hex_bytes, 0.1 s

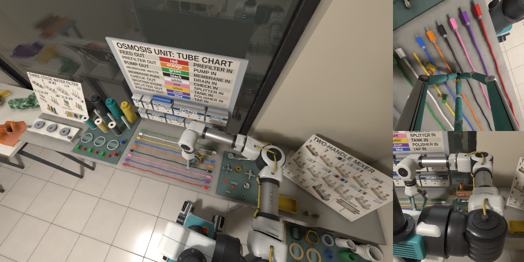R -38 940 329, 0 100 0, -95 0 -32, 6, tips 0 -10 199, 8 5 199, -7 4 199. Base. Camera 972, 0 86 51, 100 0 0

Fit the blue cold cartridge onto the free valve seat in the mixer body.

800800800800800800FFF800800800800800800800800800800800800
